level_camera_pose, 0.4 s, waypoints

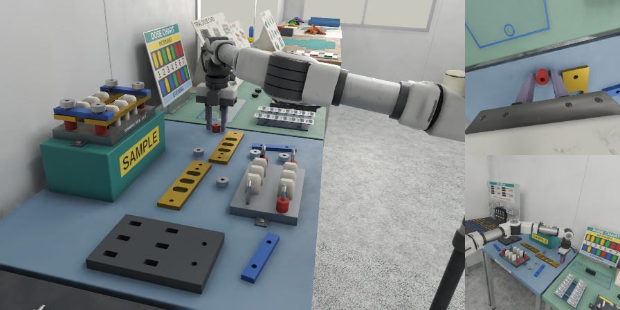R -32 411 1042, 0 100 0, 97 0 -25, 33. Base. Camera 429, 2 44 90, 100 -4 0
R492603510500600500597500475033 B500500500

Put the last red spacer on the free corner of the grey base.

R492601510500600500597500475000 B499500500
